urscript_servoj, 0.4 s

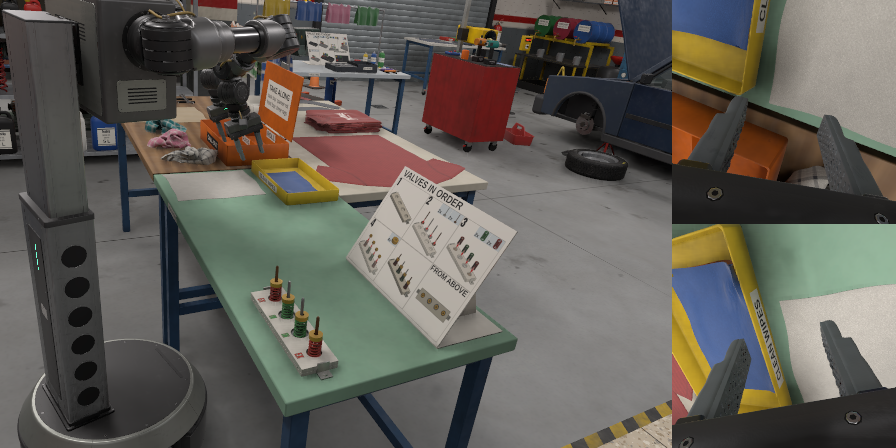R joints 94 -11 -118 94 -71 -14 -60, 492 14 159, 32 -9 -94, -91 24 -33, 56. L joints 95 31 -120 109 -52 -21 58, 544 209 161, 32 -8 -94, -91 24 -33, 56. Torso joints 844. Base. Camera -495 -1384 697, 65 64 -41, 73 -67 11
servoj([1.6481, -0.1893, -2.0590, 1.6428, -1.2342, -0.2479, -1.0450]) # right
rq_move(125) # right
servoj([1.6576, 0.5463, -2.0984, 1.9014, -0.9151, -0.3692, 1.0189]) # left
rq_move(125) # left
set_torso([0.844])
set_base([0.000, 0.000, 0.0000])

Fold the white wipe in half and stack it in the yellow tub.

servoj([1.6132, -0.2240, -1.9692, 1.5759, -1.2254, -0.0642, -1.0772]) # right
servoj([1.6918, 0.5964, -2.1150, 1.9192, -1.0287, -0.1627, 1.0110]) # left
set_base([0.000, 0.000, 0.0001])
